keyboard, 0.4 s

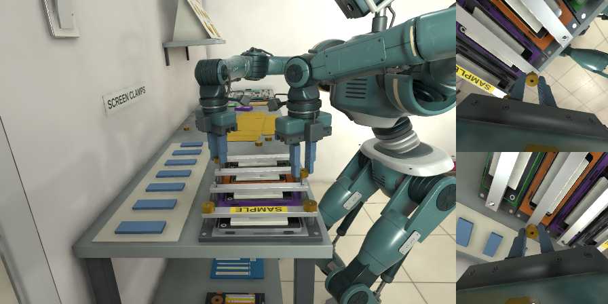R -42 268 717, 1 100 1, 64 0 -77, 24. L 146 267 607, 0 100 1, 92 -1 39, 25. Base. Camera 343, -2 34 94, 100 7 0

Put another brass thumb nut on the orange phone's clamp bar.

R> f1 s1 x11 L> f1 x11
